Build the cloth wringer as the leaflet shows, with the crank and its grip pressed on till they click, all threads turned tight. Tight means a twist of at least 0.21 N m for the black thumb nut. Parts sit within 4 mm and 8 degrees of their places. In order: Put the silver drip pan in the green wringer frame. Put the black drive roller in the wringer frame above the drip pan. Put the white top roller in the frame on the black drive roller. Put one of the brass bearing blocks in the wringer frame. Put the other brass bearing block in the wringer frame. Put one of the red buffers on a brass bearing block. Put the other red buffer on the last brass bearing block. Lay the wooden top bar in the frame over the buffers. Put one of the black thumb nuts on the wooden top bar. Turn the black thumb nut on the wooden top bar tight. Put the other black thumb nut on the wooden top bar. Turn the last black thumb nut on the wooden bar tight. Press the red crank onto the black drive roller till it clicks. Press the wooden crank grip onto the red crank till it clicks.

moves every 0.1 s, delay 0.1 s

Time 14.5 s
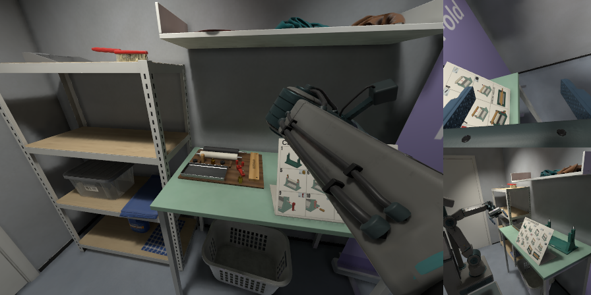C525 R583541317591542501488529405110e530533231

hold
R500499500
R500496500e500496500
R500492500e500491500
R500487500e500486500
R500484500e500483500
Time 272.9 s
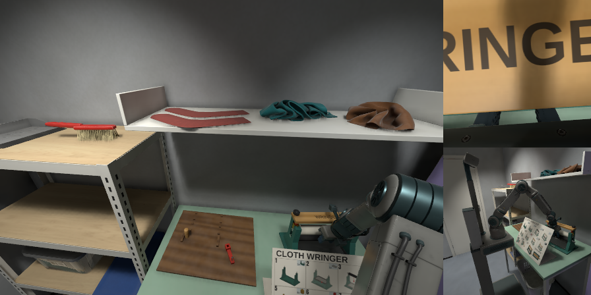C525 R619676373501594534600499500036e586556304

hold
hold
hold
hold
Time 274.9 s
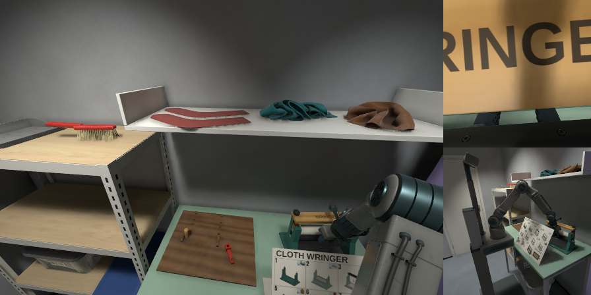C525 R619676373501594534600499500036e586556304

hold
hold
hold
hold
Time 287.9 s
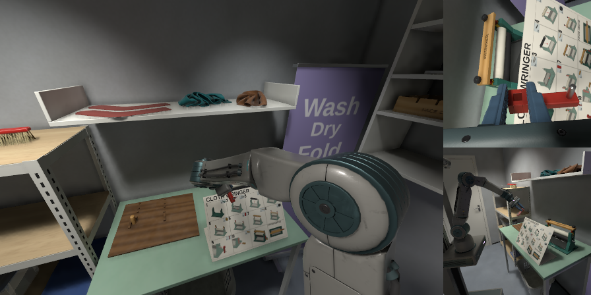C525 R508608389537565566543551425023e537534287

B536497423
B535497427
B532498433
B529498441
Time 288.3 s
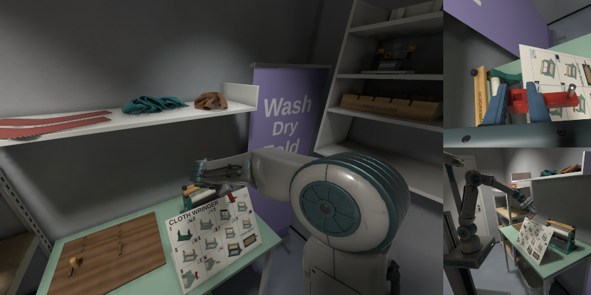C525 R508608389537565566543551425023e537534287

B525498449
R499499498 B520499458
B515499469
B510499479
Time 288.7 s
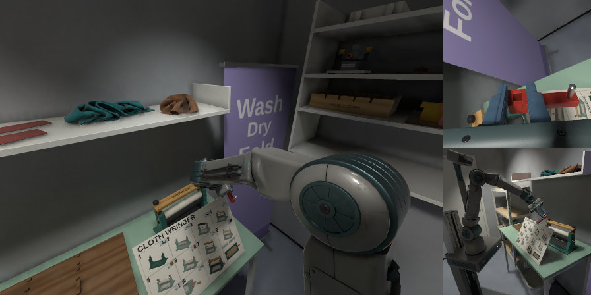C525 R508608388537565566543551425023e536534287

R499499499 B505499488
B503499500
R499499499 B505499511
B510500524
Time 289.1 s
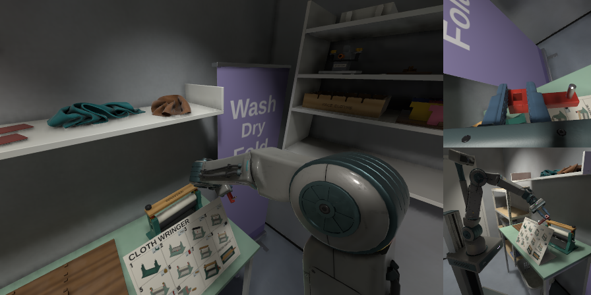C525 R508607389537565566543551425023e537534288

R499500501 B516500536
B521500547
R499501500 B525501557
B529501568
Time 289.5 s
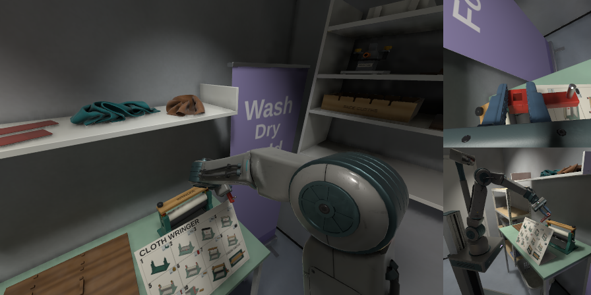C525 R508608388537565566543551425023e536535288

R499500500 B533502575
R499500500 B535502581
R499500500 B536503585
B537503587
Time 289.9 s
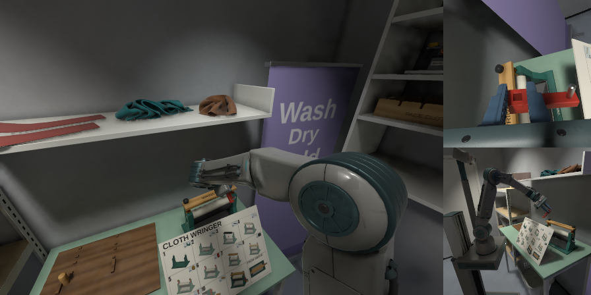C525 R507608388537565566543551425023e536535288

B538503587
B538504585
B536504582
B534503576
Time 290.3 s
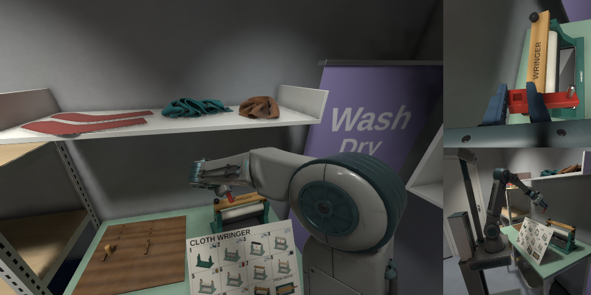C525 R507608388537565566543551425023e536535288

B531503567
B528503560
B524502552
R501499499 B520502540
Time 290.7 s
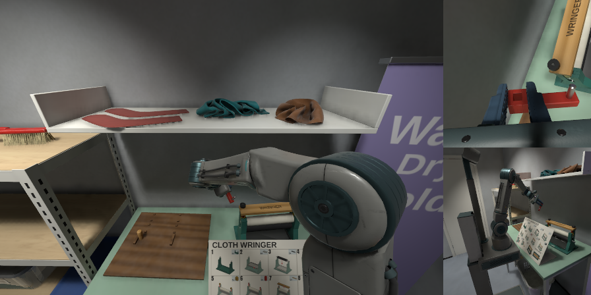C525 R507608388537565566543551425023e536535288

B515501529
B509501518
B504501507
R501499499
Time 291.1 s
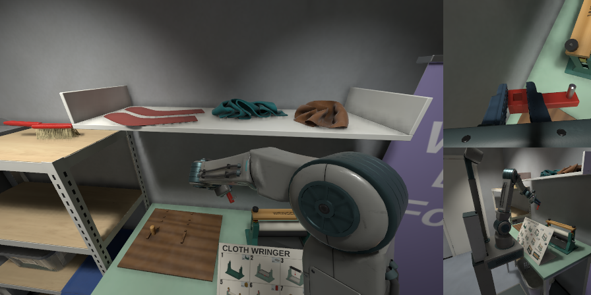C525 R508608388537565566543551425023e537535288

hold
hold
R500500500
hold
hold
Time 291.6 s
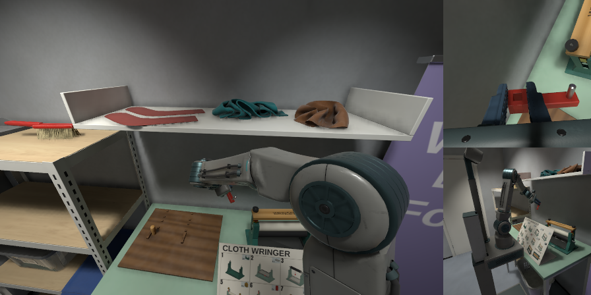C525 R508608388537565566543551425023e537535288

R508503500500499501500 B500500500
R518508499500498501500
R531514499500497502500
R542519499499495503500
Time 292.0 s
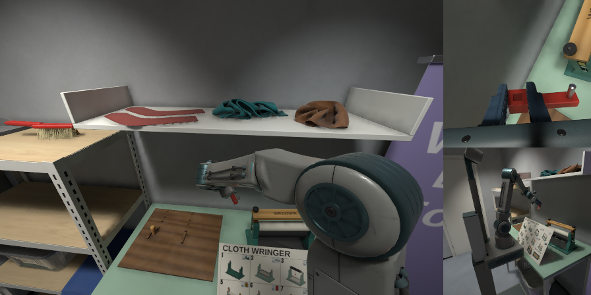C525 R515611388534566567544552427023e538533284

R551523499497493503500
R556526497496493502500
R558526495495493501500
R559525494493493500500
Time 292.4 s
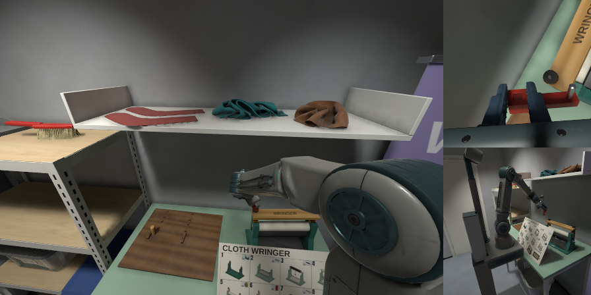C525 R538622387525571566549549428023e543532279

R561523493492494499500
R562521492493495497500
R562519490494495496500
R562516488496496496500
